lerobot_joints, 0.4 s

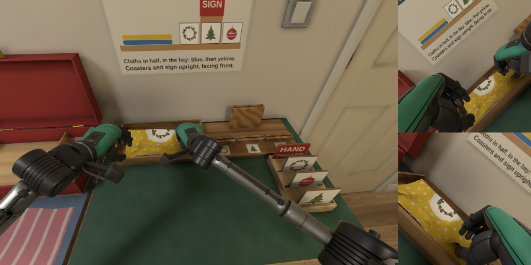R joints 37 18 -48 93 -4 -50 44, 607 -4 54, 41 10 -91, 88 23 42, 19, tips 15 30 124, 21 64 125, 4 63 125, -12 63 122, -27 64 109. L joints 14 43 -21 129 17 -56 31, 512 153 142, 41 -11 -91, -87 24 -43, 22, tips 15 -29 124, 21 -66 126, 4 -65 126, -13 -66 122, -27 -68 109. Torso joints 250. Base. Head -6 35. Camera 139 -9 529, 74 -8 -67, -10 -100 1
{"right_j1.pos": 37.5, "right_j2.pos": 18.3, "right_j3.pos": -48.5, "right_j4.pos": 92.7, "right_j5.pos": -4.1, "right_j6.pos": -49.8, "right_j7.pos": 43.9, "right_grip.pos": 19, "right_thumb_x.pos": 15.2, "right_thumb_y.pos": 30.1, "right_thumb_z.pos": 124.5, "right_index_x.pos": 21.1, "right_index_y.pos": 64.2, "right_index_z.pos": 125.1, "right_middle_x.pos": 3.8, "right_middle_y.pos": 63.4, "right_middle_z.pos": 125.2, "right_ring_x.pos": -12.2, "right_ring_y.pos": 63.4, "right_ring_z.pos": 121.8, "right_little_x.pos": -27.3, "right_little_y.pos": 63.8, "right_little_z.pos": 109.2, "left_j1.pos": 14.5, "left_j2.pos": 42.6, "left_j3.pos": -21.3, "left_j4.pos": 129.1, "left_j5.pos": 16.6, "left_j6.pos": -56.3, "left_j7.pos": 31.4, "left_grip.pos": 23, "left_thumb_x.pos": 15.0, "left_thumb_y.pos": -28.6, "left_thumb_z.pos": 124.3, "left_index_x.pos": 21.2, "left_index_y.pos": -65.9, "left_index_z.pos": 125.5, "left_middle_x.pos": 3.6, "left_middle_y.pos": -65.3, "left_middle_z.pos": 125.6, "left_ring_x.pos": -12.7, "left_ring_y.pos": -65.6, "left_ring_z.pos": 121.8, "left_little_x.pos": -27.4, "left_little_y.pos": -67.9, "left_little_z.pos": 108.9, "t1.pos": 250.3, "forward.pos": 0.0, "left.pos": 0.0, "turn_left.pos": 0.0, "pan.pos": -5.7, "tilt.pos": 35.5}

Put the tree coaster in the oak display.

{"right_j1.pos": 37.2, "right_j2.pos": 20.6, "right_j3.pos": -48.4, "right_j4.pos": 101.4, "right_j5.pos": -2.5, "right_j6.pos": -56.6, "right_j7.pos": 43.7, "right_grip.pos": 19, "right_thumb_x.pos": 15.3, "right_thumb_y.pos": 29.3, "right_thumb_z.pos": 124.6, "right_index_x.pos": 21.0, "right_index_y.pos": 63.6, "right_index_z.pos": 124.9, "right_middle_x.pos": 3.8, "right_middle_y.pos": 63.5, "right_middle_z.pos": 125.4, "right_ring_x.pos": -12.1, "right_ring_y.pos": 64.1, "right_ring_z.pos": 122.0, "right_little_x.pos": -27.8, "right_little_y.pos": 65.4, "right_little_z.pos": 109.3, "left_j1.pos": 14.5, "left_j2.pos": 42.7, "left_j3.pos": -21.2, "left_j4.pos": 129.2, "left_j5.pos": 16.6, "left_j6.pos": -56.4, "left_j7.pos": 31.5, "left_grip.pos": 23, "left_thumb_x.pos": 14.9, "left_thumb_y.pos": -27.6, "left_thumb_z.pos": 124.2, "left_index_x.pos": 21.1, "left_index_y.pos": -66.3, "left_index_z.pos": 125.1, "left_middle_x.pos": 3.8, "left_middle_y.pos": -65.9, "left_middle_z.pos": 125.7, "left_ring_x.pos": -12.4, "left_ring_y.pos": -65.3, "left_ring_z.pos": 122.2, "left_little_x.pos": -27.5, "left_little_y.pos": -67.6, "left_little_z.pos": 109.0, "t1.pos": 250.0, "forward.pos": 0.0, "left.pos": 0.1, "turn_left.pos": 0.0, "pan.pos": -5.7, "tilt.pos": 35.4}
